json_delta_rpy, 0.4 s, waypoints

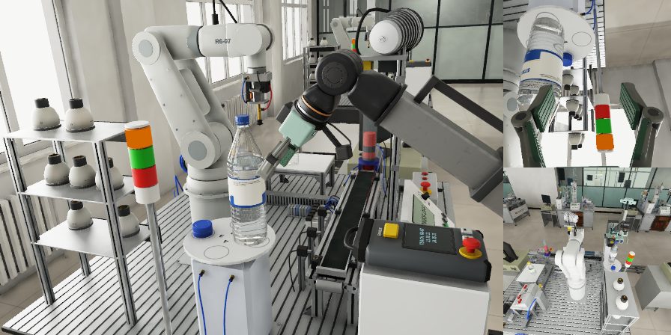R 834 -33 570, 58 -7 -81, 12 99 0, 75. Base. Camera 579 697 839, 36 -87 -33, -93 -36 -6

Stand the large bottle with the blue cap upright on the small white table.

{"arm": {"position": {"x": 34.1, "y": -70.5, "z": 87.4}, "rotation": {"roll": -1.2, "pitch": -7.5, "yaw": -1.1}}}
